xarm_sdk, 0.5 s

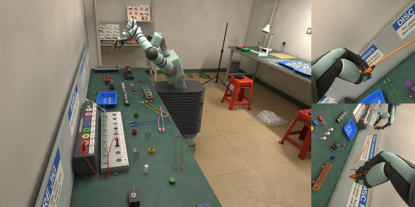R 562 -108 372, 48 -13 -87, 27 96 0, 4, tips 13 28 104, 20 43 106, 5 46 105. L 576 186 368, 29 1 -96, -95 -13 -29, 7, tips 13 -29 104, 20 -49 105, 6 -49 105. Base. Camera 459 1930 747, -11 -89 -45, -99 10 5
right.set_servo_cartesian([561.8, -108.1, 371.6, 179.7, 30.1, 164.2])
right.set_gripper_position(39)
right.move_thumb(12.5, 28.1, 104.3)
right.move_index(19.8, 42.8, 105.8)
right.move_middle(5.1, 45.9, 105.4)
left.set_servo_cartesian([575.7, 186.2, 367.6, -163.0, -1.9, -82.5])
left.set_gripper_position(75)
left.move_thumb(12.7, -29.2, 104.1)
left.move_index(19.6, -48.7, 105.2)
left.move_middle(5.6, -49.1, 104.8)
base.move(0.0, 0.0, 0.0)

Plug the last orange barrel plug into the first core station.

right.set_servo_cartesian([561.1, -107.8, 372.2, 179.8, 30.1, 164.3])
right.set_gripper_position(0)
right.move_thumb(13.8, 42.9, 99.3)
right.move_index(19.1, 39.2, 103.8)
right.move_middle(4.6, 37.8, 101.4)
left.set_servo_cartesian([575.1, 186.4, 368.1, -162.9, -2.0, -82.5])
left.set_gripper_position(0)
left.move_thumb(14.7, -42.8, 99.3)
left.move_index(18.2, -40.7, 102.2)
left.move_middle(5.0, -42.3, 101.8)
base.move(4.7, 80.7, 2.0)
